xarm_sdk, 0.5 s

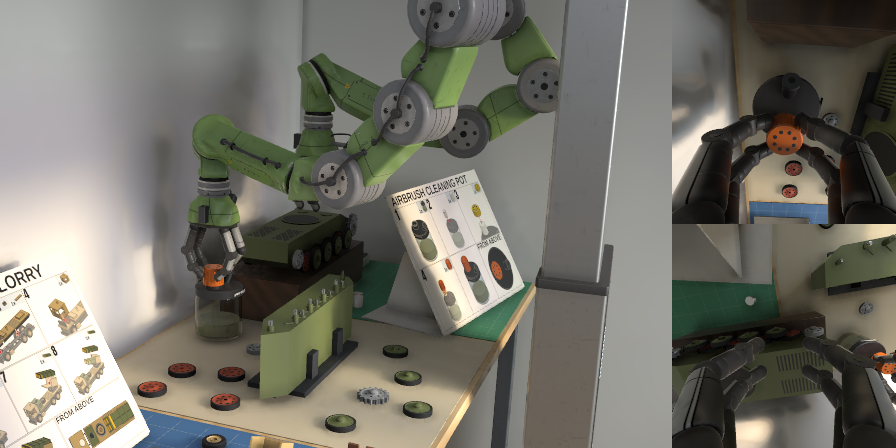R 415 -167 241, 0 0 -100, 20 98 0, 42, tips 18 -29 147, 18 29 147, -18 29 147, -18 -29 147. L 545 45 133, 0 0 -100, -100 2 0, 21, tips 19 19 145, 18 -18 145, -18 -17 146, -18 19 145. Base. Camera -172 1569 639, 29 -93 -24, -95 -31 4
right.set_servo_cartesian([415.3, -166.5, 241.2, 179.9, -0.1, 168.7])
right.set_gripper_position(281)
right.move_thumb(18.4, -29.0, 146.8)
right.move_index(18.4, 28.8, 146.7)
right.move_middle(-18.4, 28.8, 146.8)
right.move_ring(-18.4, -28.8, 146.7)
left.set_servo_cartesian([544.8, 44.8, 133.0, -180.0, 0.2, -91.4])
left.set_gripper_position(142)
left.move_thumb(19.5, 18.7, 145.4)
left.move_index(18.4, -18.4, 145.2)
left.move_middle(-18.4, -17.5, 145.7)
left.move_ring(-18.4, 18.6, 145.5)
base.move(0.0, 0.0, 0.0)

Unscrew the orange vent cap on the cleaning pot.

right.set_servo_cartesian([415.2, -166.7, 241.2, 179.9, -0.1, 168.7])
right.set_gripper_position(283)
right.move_index(18.4, 28.6, 146.4)
right.move_middle(-18.4, 28.6, 146.4)
right.move_ring(-18.4, -28.6, 146.4)
left.set_servo_cartesian([544.8, 43.8, 132.4, -180.1, 0.2, -88.7])
left.set_gripper_position(256)
left.move_thumb(18.4, 27.5, 146.4)
left.move_index(18.4, -26.8, 146.3)
left.move_middle(-18.4, -28.5, 146.7)
left.move_ring(-18.4, 27.6, 146.5)
base.move(-0.1, -0.1, 0.0)
